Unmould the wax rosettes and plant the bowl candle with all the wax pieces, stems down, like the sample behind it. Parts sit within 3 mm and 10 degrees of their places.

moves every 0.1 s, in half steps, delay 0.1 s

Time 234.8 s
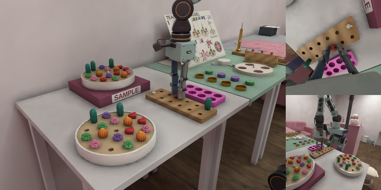C524 R531581441500600499454501589030e590447433

hold
R500498500500498500489
R500500500
hold
hold
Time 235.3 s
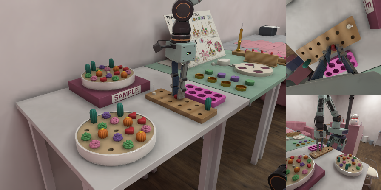C524 R531582441500600499453501588023e590447433

hold
R500500500500500500496
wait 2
R500482500
R496462495
R481452470
R465450445
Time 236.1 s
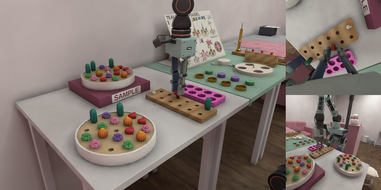C524 R531576440500600499453500588023e591444432

R447456421
R439464405
R433472396
R433476396
R434482397
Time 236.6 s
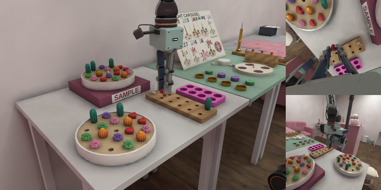C524 R515566416500600500453500588023e585441420

R433484396
R431486395
R431490395e450532456
R432494398
R433498399499502502500
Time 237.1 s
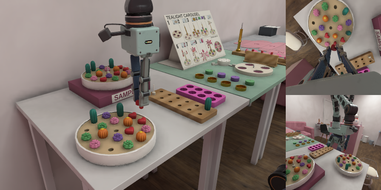C524 R497562387500600500453500588023e572447407

R439504405
R447508421
R459512439
R472514456
R482514476
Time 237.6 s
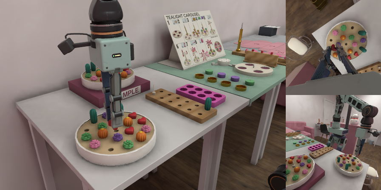C524 R482564365500600500454500589023e559459393

R492512490
R497506498500500500500
hold
hold
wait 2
R500516500
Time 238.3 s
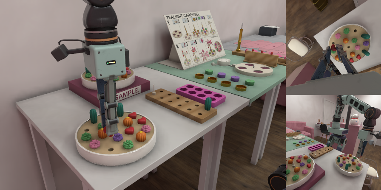C524 R481566362500600500454500589023e557463390

R499534502
R497542501500498500500
R498540499
R500528500
R500518500
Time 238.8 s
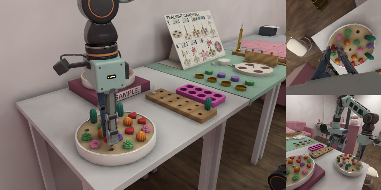C524 R480574363500600500453500588023e555467390

R500512500
R501512498
R502512501
R500508500
hold
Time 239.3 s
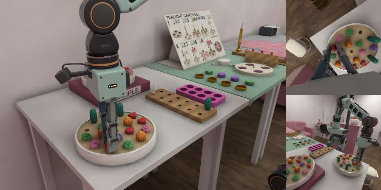C524 R480578363500600500453500588023e554468390

R500502500
hold
hold
R500500500500500500510
R500500500500500500507
hold
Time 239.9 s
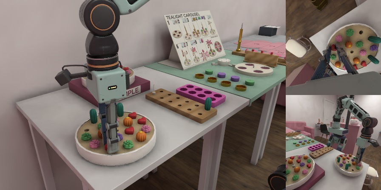C524 R480578362500600500453500588023e554469390

R500500500
R502490501
R503474502
R518460512500502500500
R542456531
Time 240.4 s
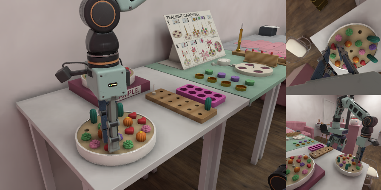C524 R481576363500600500453500588030e555467390

R564458551500504500500
R583464563500506500500e560422550
R594474569500508500500
R596480572501506498500
R594486571499506497500
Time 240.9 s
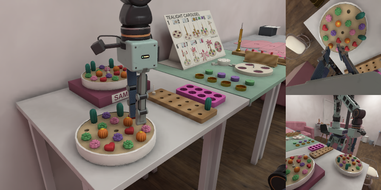C524 R496566375499600500457500590030e569447401

R594490571499506497500
R598492574501506498500
R598494574501506498500
R599498575499508497500
R596502572499508497500
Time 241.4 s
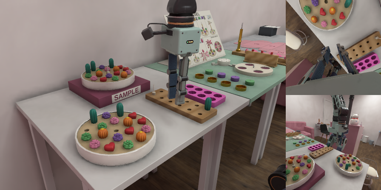C524 R526563397499600500463500593030e589432408

R591506569501506498500
R581508562501506498500
R564512551
R551518539501504498500
R532518524
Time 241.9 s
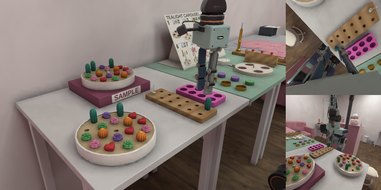C524 R547564414499600500468500595030e604426412

R517514511
R504508505
R502504501
hold
hold
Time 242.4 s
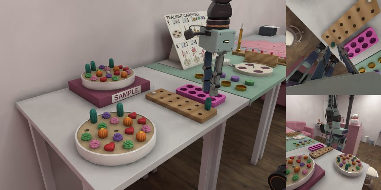C524 R553568418500600500469500595030e604426414

hold
hold
R498514499
R497528498498500499500
R498534499
R500536500
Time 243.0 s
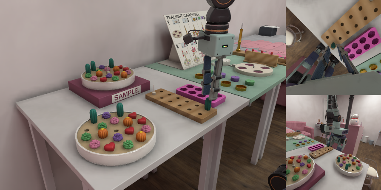C524 R553572418500600499469501595030e602428415

R501530498
R500520500
R501510498
R500504500
hold
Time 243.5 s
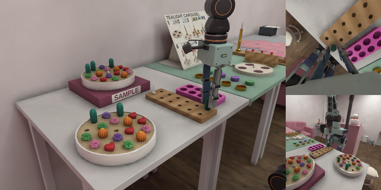C524 R553578418500600499469501595030e597432417

hold
R500500500500500500484
hold
hold
hold
hold
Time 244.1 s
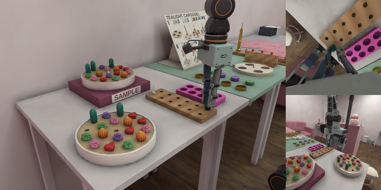C524 R553578418500600499469501595018e596432417

hold
R500500500500500500494
hold
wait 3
R498482499
R494464498
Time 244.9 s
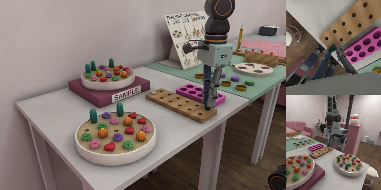C524 R553578418500600499469501595018e596432417

R472452491
R446450480
R421458470
R403466465e466518496
R393472461e452526499
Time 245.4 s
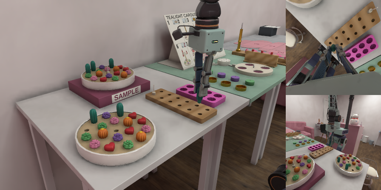C524 R545567415500600500469500595018e598429413

R393476461e447530496
R392480460
R393484461
R393486461
R392488460
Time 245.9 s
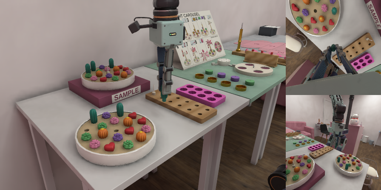C524 R513560403501600500469501595018e583439412

R392492460
R391496462
R389498464
R392500463
R400504466
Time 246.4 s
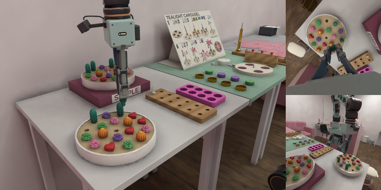C524 R483558392501600500469501595018e563457404

R415508472501502503500
R434512479
R451516486
R471514493
R488510497
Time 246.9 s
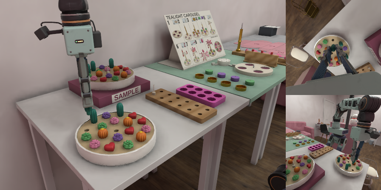C524 R463560384501600500470501595018e549484390

R497504501
hold
R499500502
hold
hold
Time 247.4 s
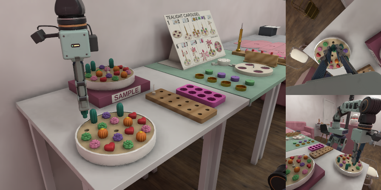C524 R461562383500600500470500595018e548487389

hold
R498516499
R498534499
R498542499
R500538500
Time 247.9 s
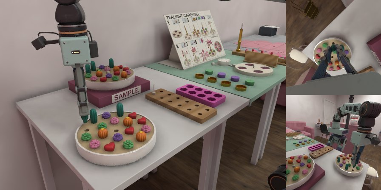C524 R460565383500600500469500595018e548489389

R500528500
R500518500
R500514500
R500512500
R500510500
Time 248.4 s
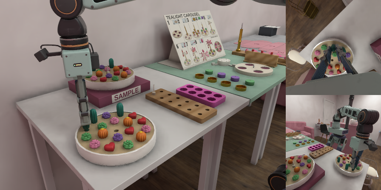C524 R461573383500600500469500595018e547492389

R500508500
hold
R499502502
hold
hold
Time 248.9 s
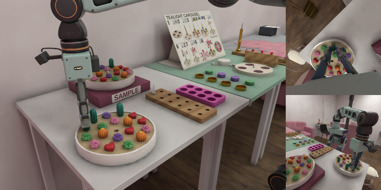C524 R461574383500600500469501595018e547493389

R500500500502500501510
R500500500502500501506
hold
hold
R500498500
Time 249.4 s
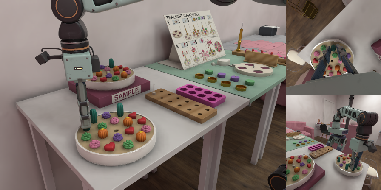C524 R461574383500600500469500595024e547492389

R500482500
R502466501
R512452515500502500500
R525448534500506500500
R545456562498510499500
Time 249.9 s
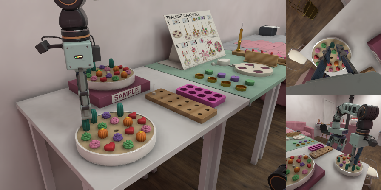C524 R462566386500600501471499596024e548486391

R560474579498512499500e548412579
R567486589500512500500e554418578
R569494588500512500500
R570500589498514499500
R569504590498514499500
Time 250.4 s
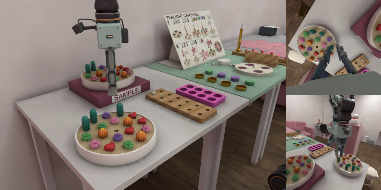C524 R479561408499600500482500598024e561463409

R569506590499514497500
R571508592501514498500
R567512589500514500500
R567514587498514499500
R560518579499512497500
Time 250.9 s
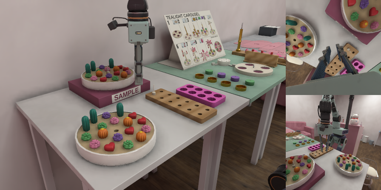C524 R498564434499600499496501600024e574453422

R550520565501510498500
R539520553501508498500
R529520539500506500500
R517518521
R507512507
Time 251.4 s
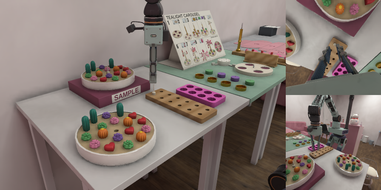C524 R509569449499600499504501600024e581452430

hold
R500502500
hold
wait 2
R499516502
R501534503
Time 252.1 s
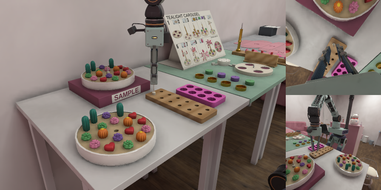C524 R510570449500600499504501600024e581452430

R501544503501502498500
R500542500
R500534500
R500526500
R500514500
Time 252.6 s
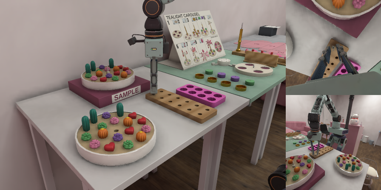C524 R510580450500600500504500600024e577458432

hold
hold
R500500500500500500485
hold
hold
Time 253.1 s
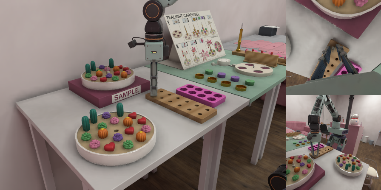C524 R510582450500600500504500600023e577459432

hold
hold
hold
R500500500500500500496
hold
hold
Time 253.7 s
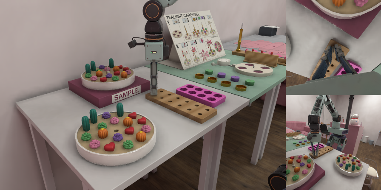C524 R510582450500600500504500600013e577459432

R498482499
R497464493
R489454473
R477456445
R465460420500498500500e489480463
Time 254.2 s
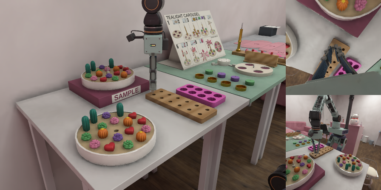C524 R508574446500600500505500600012e578455430

R459466404e482486459
R457472400e475492454
R455476399e472498452
R454480396
R456484398
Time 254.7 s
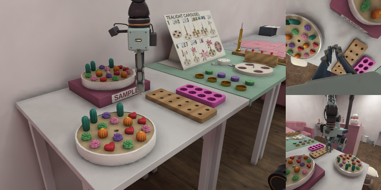C524 R498567422500600500504500600012e573451418

R454488396
R456492398
R459498407
R463502419
R472506438
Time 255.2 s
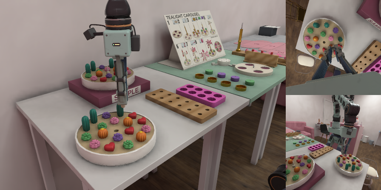C524 R485564392500600500504500600012e564455403

R478510454
R488510475
R495510489
hold
hold
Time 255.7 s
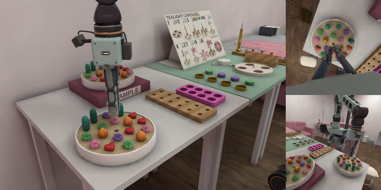C524 R481566383500600500504500600012e560460397

R500500500
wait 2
R501516498
R501534498
R500542500
R502538501
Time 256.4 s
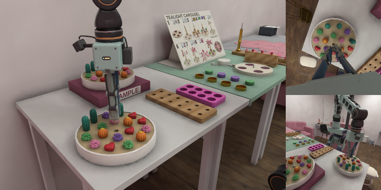C524 R481569383500600500504500600012e559461397

R502528501
R500518500500500500500
R500512500
R500512500
R500512500
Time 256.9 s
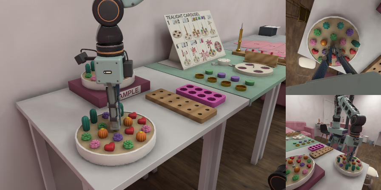C524 R481577383500600500503500600012e557465397

R500510500
hold
hold
R500500500500500500510
R500500500500500500506
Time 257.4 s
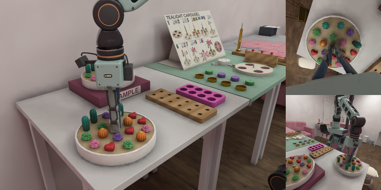C524 R481579383500600500504500600012e556466397

hold
hold
R500496500
R500484500
R502466501
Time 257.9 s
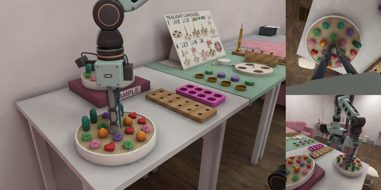C524 R481579383500600500503500600019e557466397

R509444501
R520428499
R538420497e542438509
R558418496
R576424498
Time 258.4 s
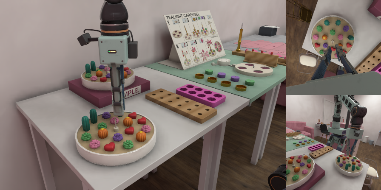C524 R486563382499600500504500600019e563454398

R587436496
R595450495499498497500
R600460495
R594472496
R582484497
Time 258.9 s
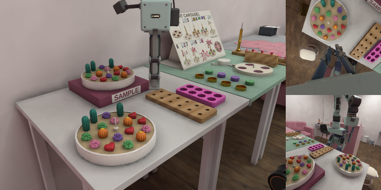C524 R510546382499600500503500600019e585433399

R567494497
R548500497
R528504497
R514506500
hold
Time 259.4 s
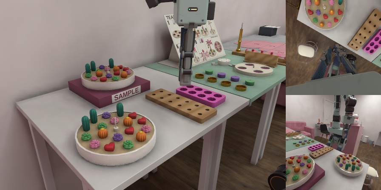C524 R526544381499600500503500600019e597425396

hold
hold
hold
hold
hold
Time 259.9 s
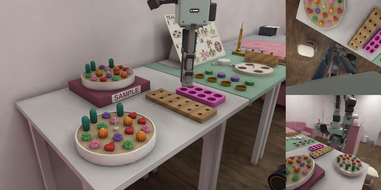C524 R527545382500600499503501600019e597425396

hold
hold
hold
hold
hold
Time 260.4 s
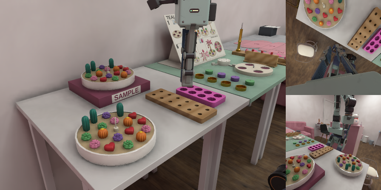C524 R527545382500600499503501600019e597425396

done
